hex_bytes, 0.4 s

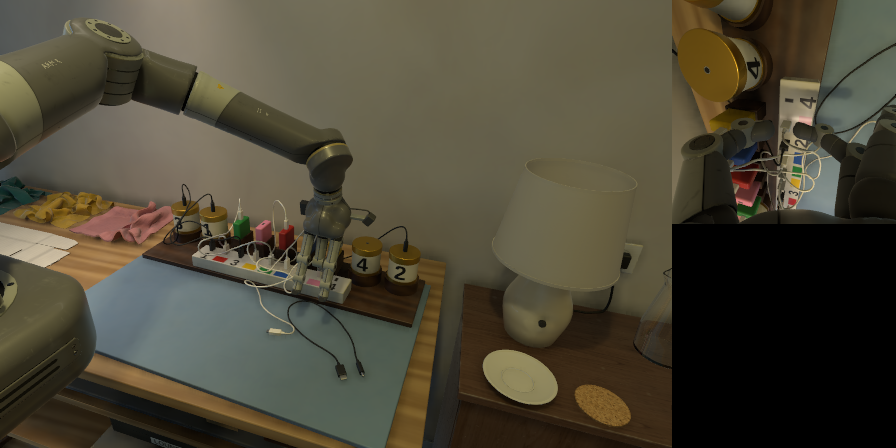R 6 511 837, 6 98 21, -34 22 -92, 22, tips 0 -24 158, 30 124 158, 0 21 160, -30 125 157. Base. Camera 627, 2 45 89, 100 -4 0

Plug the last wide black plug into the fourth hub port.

8047F97F3800800800DBA800800800800800800800800800800800800800800800
